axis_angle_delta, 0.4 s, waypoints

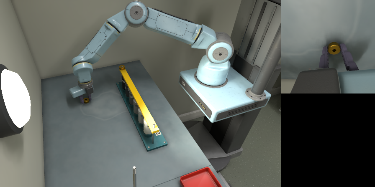R 673 -137 15, 1 0 -100, 96 27 1, 29. Camera 710 698 736, -27 -71 -65, -94 35 0

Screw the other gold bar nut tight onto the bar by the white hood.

position: -0.2 0.4 0.7; rotation: 0.04 -0.09 0.99 1.0; gripper: 2.1
